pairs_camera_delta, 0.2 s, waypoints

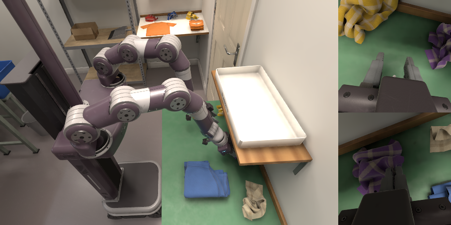R 321 198 903, 67 57 48, -16 73 -66, 7. L 254 34 1038, 70 46 55, 6 73 -68, 41. Base. Camera 1653, -7 -68 -73

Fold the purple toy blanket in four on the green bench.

R: position x=-14 y=-22 z=-19 rotation rx=-0.2 ry=+0.5 rz=-0.4 grip=+1 | L: position x=+0 y=+0 z=+0 | base forward=+0 left=+0 turn_left=+0.0
